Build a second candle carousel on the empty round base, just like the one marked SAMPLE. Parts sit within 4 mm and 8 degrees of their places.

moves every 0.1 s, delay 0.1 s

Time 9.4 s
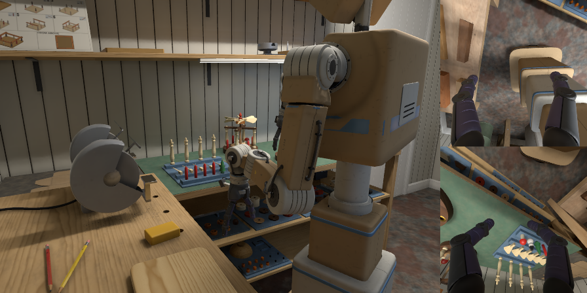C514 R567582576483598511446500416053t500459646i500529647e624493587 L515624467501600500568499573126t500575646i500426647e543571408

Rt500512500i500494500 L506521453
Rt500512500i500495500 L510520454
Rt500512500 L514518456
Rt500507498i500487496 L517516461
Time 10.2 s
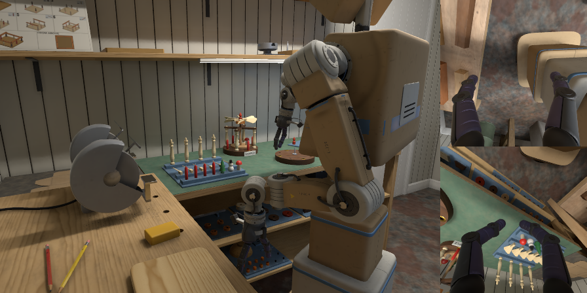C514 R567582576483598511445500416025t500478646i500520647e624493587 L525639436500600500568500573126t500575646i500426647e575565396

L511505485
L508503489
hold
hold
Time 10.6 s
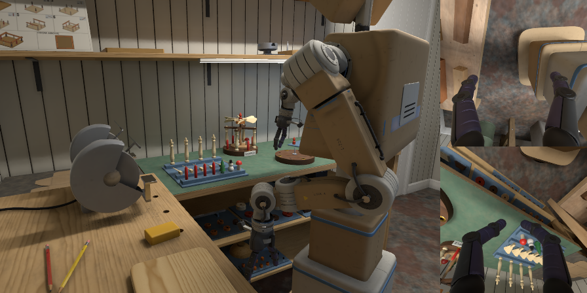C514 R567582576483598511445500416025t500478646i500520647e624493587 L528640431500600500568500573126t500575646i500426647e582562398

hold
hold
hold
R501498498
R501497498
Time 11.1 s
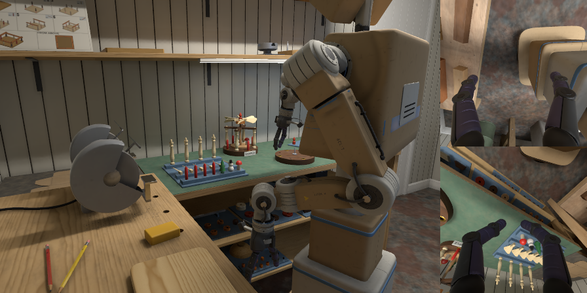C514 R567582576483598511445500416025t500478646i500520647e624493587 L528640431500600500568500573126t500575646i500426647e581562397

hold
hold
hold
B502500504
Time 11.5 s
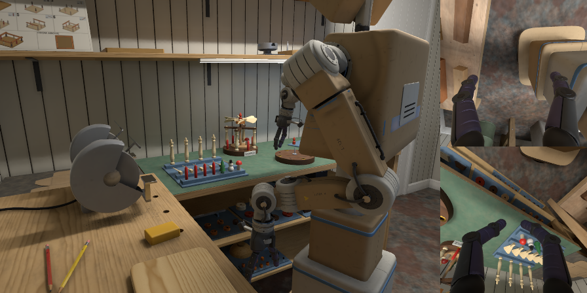C514 R567582576483598511445500416025t500478646i500520647e624493587 L528640431500600500568500573126t500575646i500426647e581562397

B508499517
B517499534
B524498549
R498500500 B530498561
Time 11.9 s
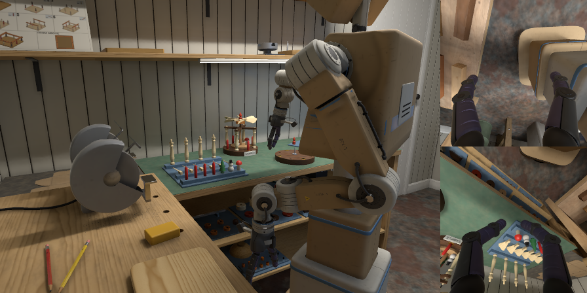C514 R554582577482598509453500412025t500478646i500520647e609493593 L527640429500600500562500578126t500575646i500426647e583562400

B533498568
B533499568
B530499561
B525499550
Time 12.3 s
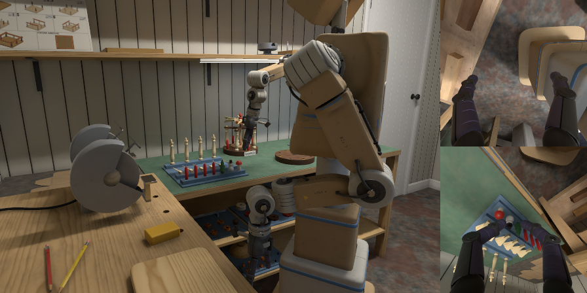C514 R523582575481598506470500405025t500478646i500520647e575493601 L525640425500600500546500589126t500575646i500426647e585562407

B517499534
B508499516
hold
hold
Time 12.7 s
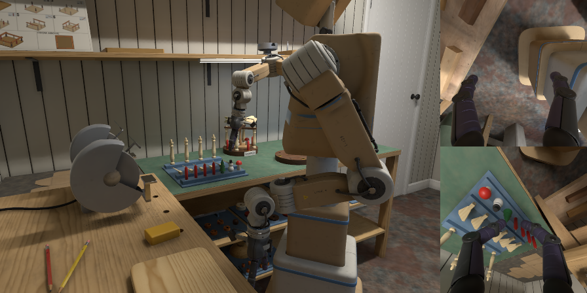C514 R514582573481598505476500403025t500478646i500520647e564493602 L524640424500600500541500591126t500575646i500426647e586562409

hold
hold
hold
hold
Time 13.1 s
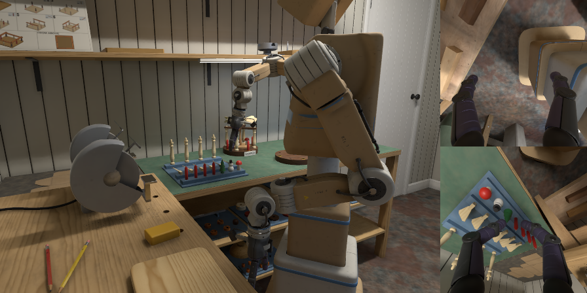C514 R514582573481598505476500403025t500478646i500520647e564493602 L524640424500600500541500591126t500575646i500426647e586562409

hold
R495503500
R488508502501498502500
R485512502502491510500
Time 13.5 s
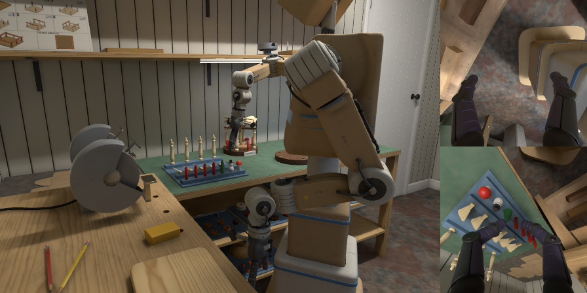C514 R511584574480598505477500403025t500478646i500520647e563494601 L524640424500600500541500591126t500575646i500426647e586562409

R485513502502485517500
R486514503502483521500
R485514504501483521500
R486511503501489515500
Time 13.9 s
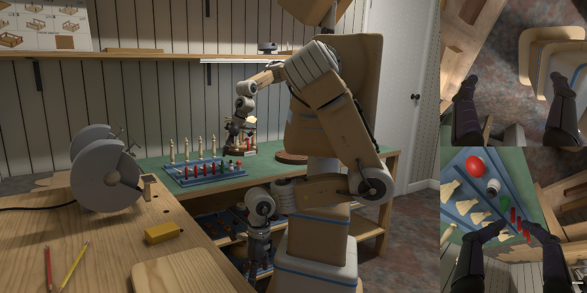C514 R504590575456590500499500400025t500478646i500520647e572502607 L524640424500600500541500591126t500575646i500426647e586562409

R487509503
R492505500
hold
R500498499500499501500
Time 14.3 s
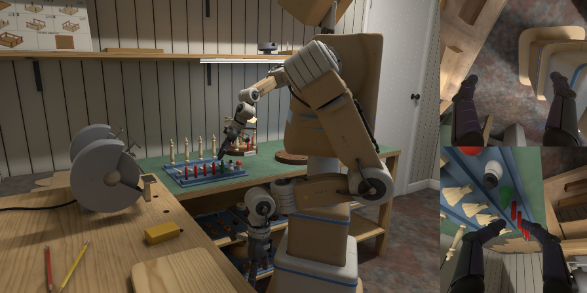C514 R500593576450587499503500400025t500478646i500520647e573505608 L524640424500600500541500591126t500575646i500426647e586562409

hold
hold
R501499499
hold
hold
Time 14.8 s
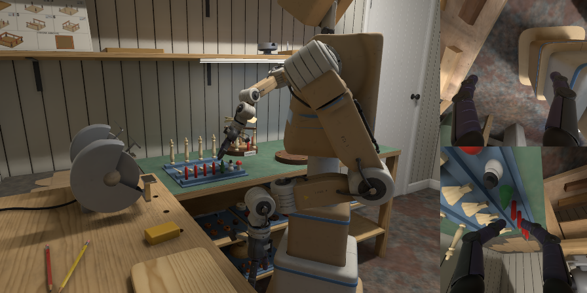C514 R500593576450586498504500400025t500478646i500520647e574506608 L524640424500600500541500591126t500575646i500426647e586562409

hold
R497505498
R493512498
R489518498
R488520499500501500500
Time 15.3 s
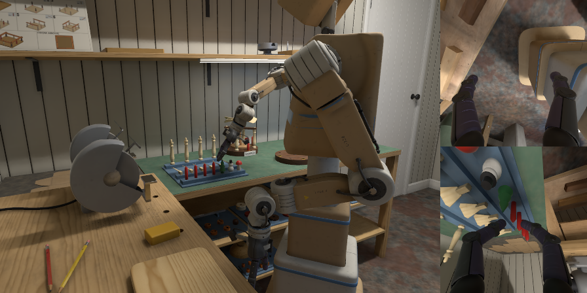C514 R498596576450587498504500400025t500478646i500520647e571509606 L524640424500600500541500591126t500575646i500426647e586562409

R489518498e488510491
R492514498
R496507499
hold
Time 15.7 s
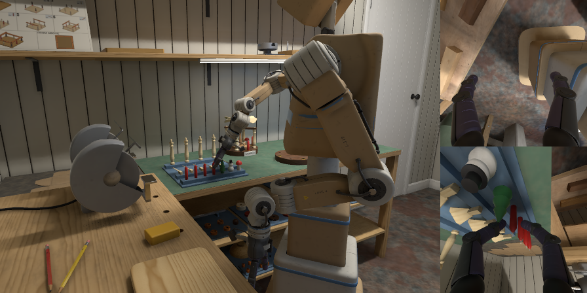C514 R494604575450587499503500400025t500478646i500520647e567512603 L524640424500600500541500591126t500575646i500426647e586562409

hold
hold
hold
R500498500t500505500i500494500
hold
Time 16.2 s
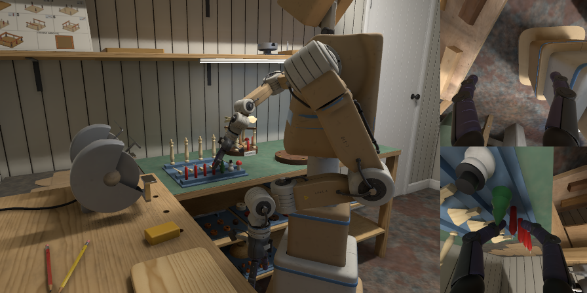C514 R494604576450587499503500400024t500479646i500520647e567512603 L524640424500600500541500591126t500575646i500426647e586562409

Rt500505500
Rt500505500i500494500
Rt500505500i500494500
Rt500505500i500494500
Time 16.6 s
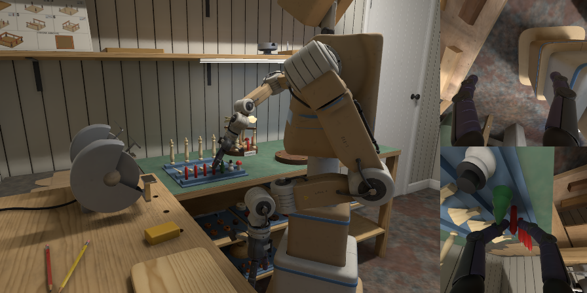C514 R494604576450587499503500400011t500485646i500513647e567512603 L524640424500600500541500591126t500575646i500426647e586562409

R501497500t500502499i500495498
R501493500t500505497i500490495
R500489499t500509495i500485492
R500485499t500510495
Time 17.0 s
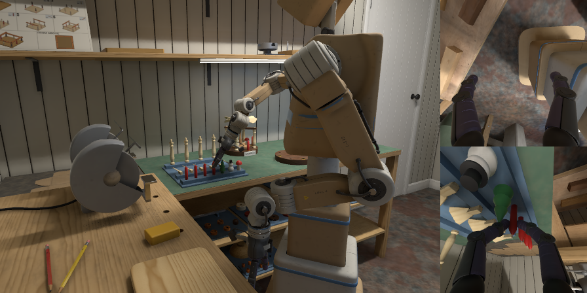C514 R494602576450587499503500400009t500486646i500511646e568511604 L524640424500600500541500591126t500575646i500426647e586562409

R500483499t500511496i500486494
R501481499
R501482499
R501487499t500510496
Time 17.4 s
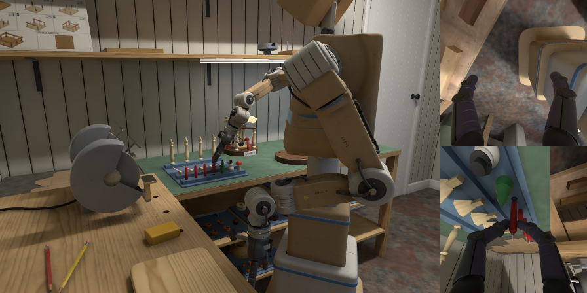C514 R494595576450586499503500400008t500487646i500512646e569507605 L524640424500600500541500591126t500575646i500426647e586562409

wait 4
R500498499
hold
hold
hold
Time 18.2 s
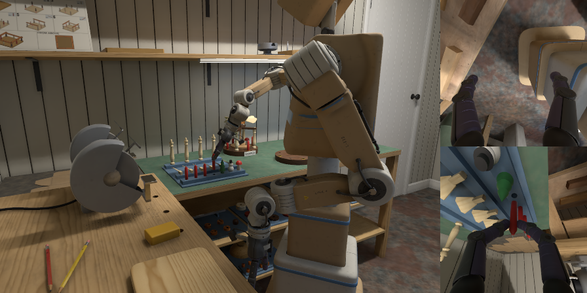C514 R493594576450587499503500400008t500487646i500512646e568507605 L524640424500600500541500591126t500575646i500426647e586562409

R502494507
R506489516500501500500
R513485528500506500500
R520484537500512500500e525489514
R526487543500517500500e528488514
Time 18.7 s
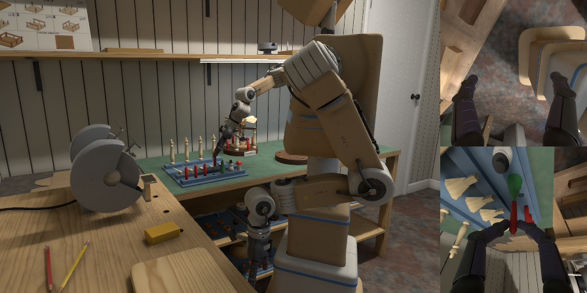C514 R497590584450587502497500400008t500487646i500512646e576503609 L524640424500600500541500591126t500575646i500426647e586562409

R531492544500521500500
R535498543500523500500
R536501540500524500500
R539506539500525499500
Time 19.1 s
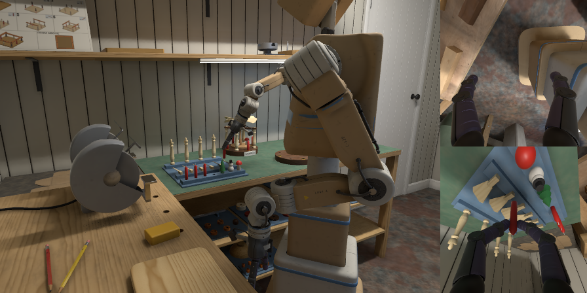C514 R510588603452586516468499405008t500487646i500512646e589502614 L524640424500600500541500591126t500575646i500426647e586562409

R541508539501527499500
R541509537501528499500
R540507536501528500500e516500502
R542506537500529500500
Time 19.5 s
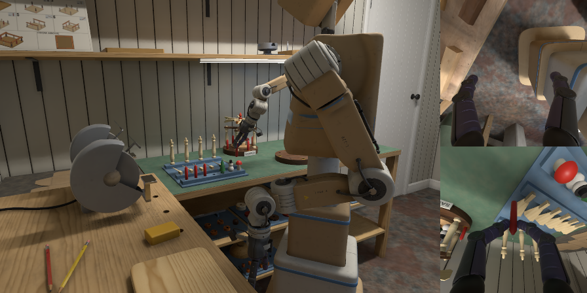C514 R527592619462587533435500424008t500487646i500512646e599503616 L524640424500600500541500591126t500575646i500426647e586562409

R542504536500529500500
R544503535500529499500
R544500535501529499500
R544497535501528499500
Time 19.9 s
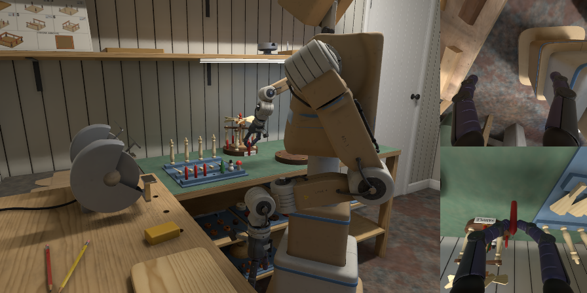C514 R545594635478587545410500457008t500487646i500512646e606503616 L524640424500600500541500591126t500575646i500426647e586562409

R544496533500528499500
R545494533500528499500
R546492532500527499500
R545491531501525499500
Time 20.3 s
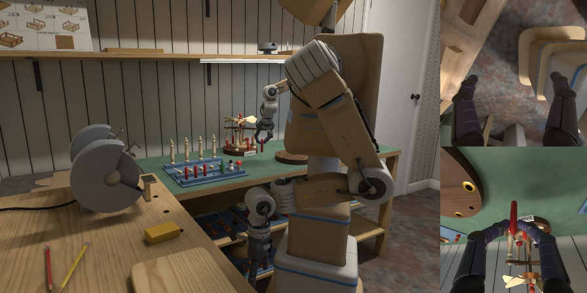C514 R564592649498587549400500495008t500487646i500512646e612503616 L524640424500600500541500591126t500575646i500426647e586562410

R547492532501525500500
R546495531500524500500
R547499531500523499500
R545505529501520499500
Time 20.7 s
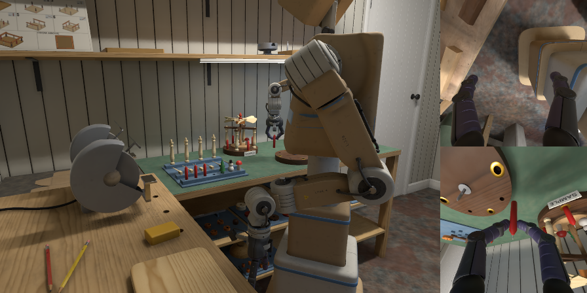C514 R584591663515587546405501530008t500487646i500512646e617502616 L524640424500600500541500591126t500575646i500426647e586562410

R539510526501515500500
R530511519501508500500
R520509512
R510505505
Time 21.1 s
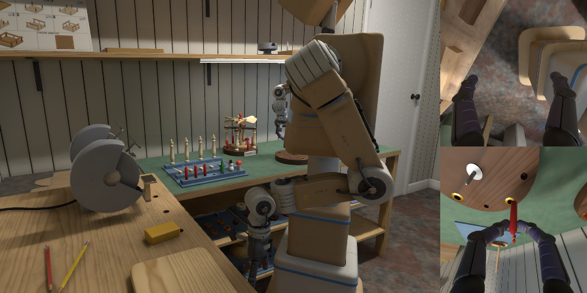C514 R599595672524587543412501547008t500487646i500512646e618504615 L524640424500600500541500591126t500575646i500426647e586562410

R503500500500500500500
hold
hold
hold
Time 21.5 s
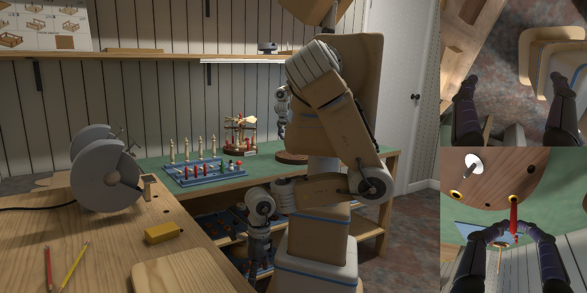C514 R600596673524587543412501547008t500487646i500512646e618504615 L524640424500600500541500591126t500575646i500426647e586562410

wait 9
R502501499t500516493i500478490
R502504500t500522488i500469482e496499501
R502504500t500523488i500468481
R500502499
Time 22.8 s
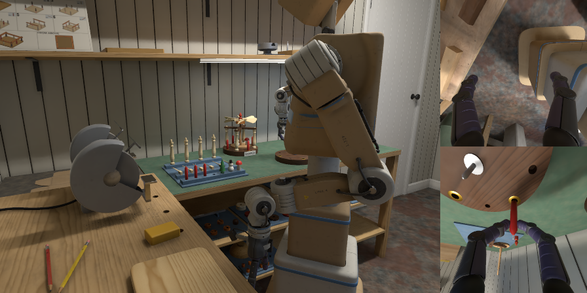C514 R600598674524587543412501547007t500488645i500512646e617504616 L524640424500600500541500591126t500575646i500426647e586562409

R501502498i500467481
R501502498
R501502499
R501502499
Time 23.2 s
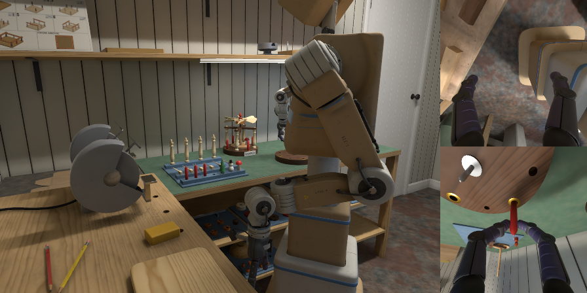C514 R601600673524587543412501547007t500488645i500512646e616505616 L524640424500600500541500591126t500575646i500426647e586562409

hold
hold
hold
hold
hold
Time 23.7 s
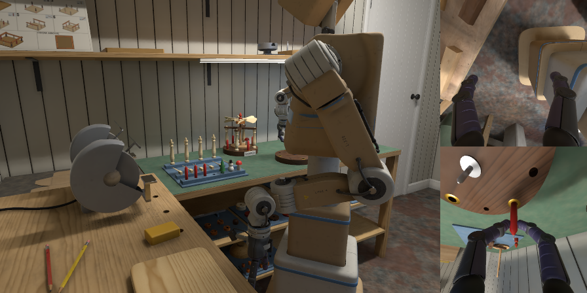C514 R601600674524587543412501547007t500488645i500512646e616505616 L524640424500600500541500591126t500575646i500426647e586562409

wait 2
R500501498
R500504498
R500505499
R500505499
hold
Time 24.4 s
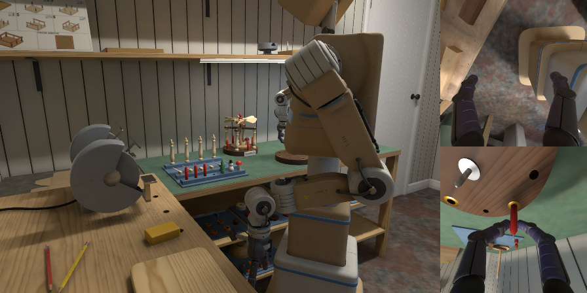C514 R601602674524587543412501547007t500488645i500512646e615506616 L524640424500600500541500591126t500575646i500426647e586562409

hold
hold
hold
Rt500511495i500482492
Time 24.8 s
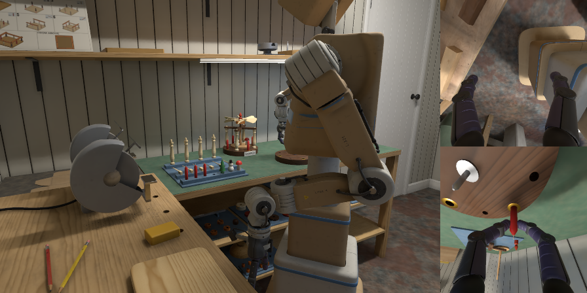C514 R601603673524587543412501547007t500488645i500512646e615506616 L524640424500600500541500591126t500575646i500426647e586562409

Rt500499500i500499500
Rt500498500i500502500
Rt500496500i500504500
Rt500493500i500509500
Rt500492500i500509500
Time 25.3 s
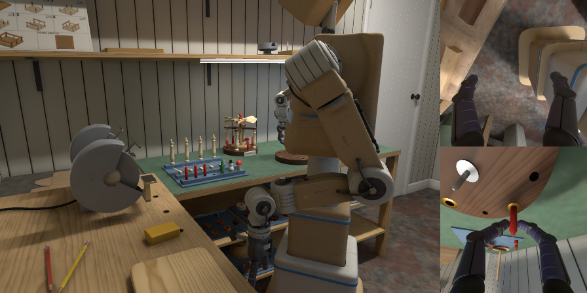C514 R601603673524587543412501547014t500484645i500515647e615506616 L524640424500600500541500591126t500575646i500426647e586562409

Rt500496500i500506500
Ri500502500
R498498496
R493497490t500500501
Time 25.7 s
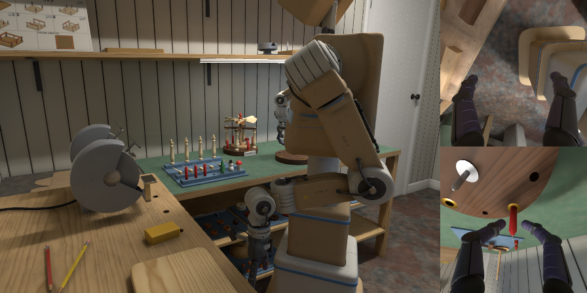C514 R601603673524587543412501547026t500478645i500522647e615506616 L524640424500600500541500591126t500575646i500426647e586562409

R485496482501498500500
R476495473501494500500
R469494466500489500500
R465493463500485500500
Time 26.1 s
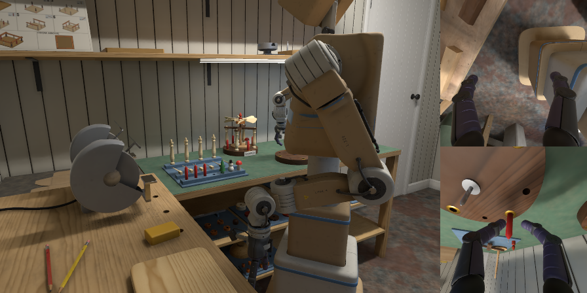C514 R593602665521587545409501542026t500478646i500521647e615505616 L524640424500600500541500591126t500575646i500426647e586562409

R463493462500483500500
R461492461500481500500
R460492460499480500500e486498501
R462492462499480500500e484497501
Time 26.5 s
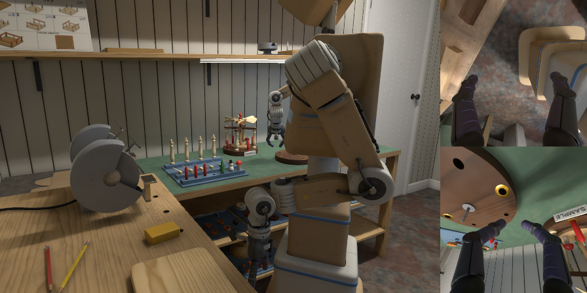C514 R577600650509586549402501517026t500478646i500521647e611505616 L524640424500600500541500591126t500575646i500426647e586562409

R461492462500479500500e483498502
R461492461500478500500e480499500
R462492462500478500500e480499500
R461491462500477500500e479500499
